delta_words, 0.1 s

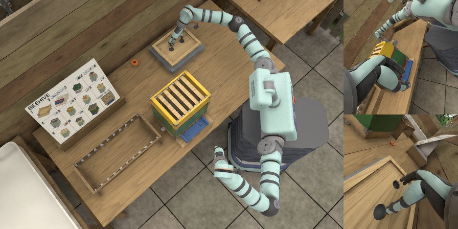R 17 1637 1062, 0 100 -1, -74 0 -67, 75, tips 13 -4 105, 17 84 106, 3 82 106. L 209 1452 301, 0 100 0, 7 0 -100, 26, tips 12 -20 104, 17 -58 106, 3 -59 106. Base. Camera 1740, -1 94 34, 100 1 0

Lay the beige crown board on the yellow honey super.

R left 1 down 22 away 1 tipaway 0 close 1t500500500i500500500m500500500 L right 0t500500500i500500500m500500500 B500500500
